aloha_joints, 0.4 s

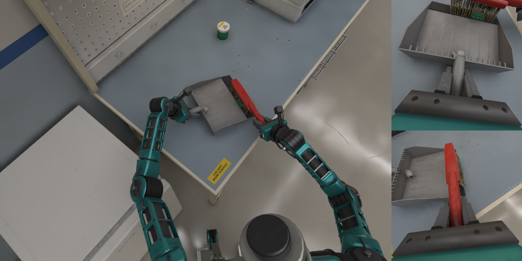R joints 40 26 -37 105 -152 74 23, 580 -113 51, 70 26 -67, 35 -94 0, 26. L joints 67 22 -48 47 -96 75 -57, 654 149 32, 23 -58 -78, -93 -36 0, 26. Torso joints 180. Camera 159 175 973, 40 -3 -92, -9 -100 -1
[1.170, 0.389, -0.830, 0.823, -1.682, 1.312, -0.993, 0.28, 0.691, 0.452, -0.645, 1.826, -2.653, 1.291, 0.406, 0.28, 0.180]

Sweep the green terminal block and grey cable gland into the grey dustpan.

[1.174, 0.388, -0.835, 0.826, -1.688, 1.315, -0.984, 0.00, 0.743, 0.382, -0.681, 1.870, -2.686, 1.397, 0.465, 0.00, 0.180]
